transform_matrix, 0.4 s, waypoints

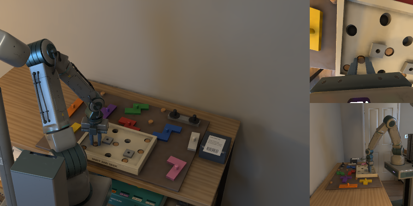R 403 16 57, -1 -1 -100, 12 -99 1, 22. Base. Camera -980 -472 1363, 79 14 -59, 21 -98 6
matrix: 0.993 0.116 -0.007 0.403 0.116 -0.993 -0.010 0.016 -0.008 0.009 -1.000 0.057; gripper: 0.022
base: 0.000 0.000 0.000

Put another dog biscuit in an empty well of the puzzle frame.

matrix: 0.993 0.117 -0.007 0.404 0.117 -0.993 -0.009 0.016 -0.008 0.008 -1.000 0.056; gripper: 0.032
base: 0.000 0.000 0.001
